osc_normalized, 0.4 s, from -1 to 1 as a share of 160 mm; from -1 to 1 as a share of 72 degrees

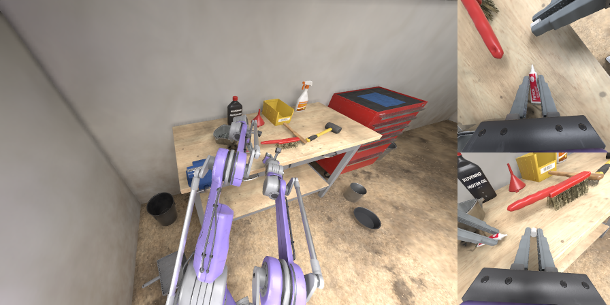R 442 650 38, 43 81 -40, 75 -57 -33, 13. L 363 724 35, 37 1 -93, -51 -83 -21, 19. Camera -14 79 667, 25 71 -66, 94 -33 0

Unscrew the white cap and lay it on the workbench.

[0.024, 0.015, -0.098, -0.099, -0.170, 0.023, 1.00, 0.017, 0.007, -0.078, 0.006, -0.002, 0.018, 0.59]
